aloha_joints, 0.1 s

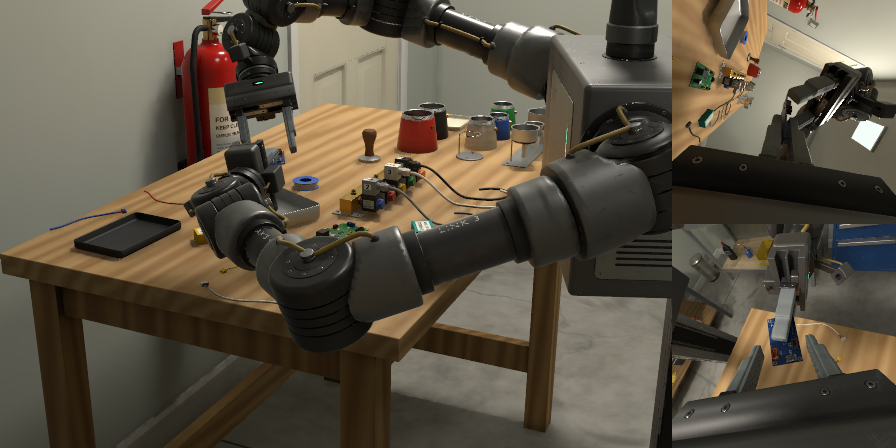R joints 107 36 -96 80 -68 52 -126, 556 -160 210, -24 67 -70, 97 17 -17, 58. L joints 71 16 -76 82 -15 34 -12, 550 -134 200, -17 -98 6, 17 3 98, 9. Torso joints 638. Base. Camera 318 1320 634, 9 -93 -35, -100 -9 -1
[1.233, 0.275, -1.320, 1.427, -0.269, 0.599, -0.210, 0.08, 1.862, 0.620, -1.683, 1.401, -1.179, 0.914, -2.201, 0.52, 0.638, 0.000, 0.000, 0.000]

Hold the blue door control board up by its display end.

[1.233, 0.275, -1.320, 1.427, -0.269, 0.599, -0.210, 0.00, 1.867, 0.620, -1.688, 1.396, -1.183, 0.920, -2.207, 0.52, 0.638, 0.000, 0.000, 0.000]
